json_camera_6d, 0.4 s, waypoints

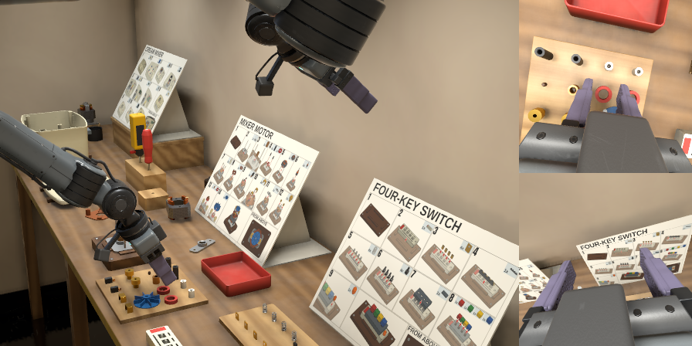R 154 -134 1189, 66 51 55, 42 37 -83, 94. L -203 215 1504, 41 78 47, 45 27 -85, 37. Base. Camera 720, 0 -95 -31
{"right": {"position": [0.154, -0.134, 1.189], "rotation": [0.624, -0.781, -0.032, 0.417, 0.367, -0.832], "gripper": 0.094}, "left": {"position": [-0.203, 0.215, 1.504], "rotation": [0.792, -0.560, 0.243, 0.453, 0.273, -0.849], "gripper": 0.037}, "base": [0.000, 0.000, 0.000]}

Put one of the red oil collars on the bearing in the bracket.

{"right": {"position": [0.154, -0.134, 1.189], "rotation": [0.624, -0.781, -0.032, 0.417, 0.367, -0.831], "gripper": 0.094}, "left": {"position": [-0.203, 0.237, 1.510], "rotation": [0.792, -0.559, 0.243, 0.452, 0.271, -0.849], "gripper": 0.037}, "base": [0.000, 0.000, 0.000]}
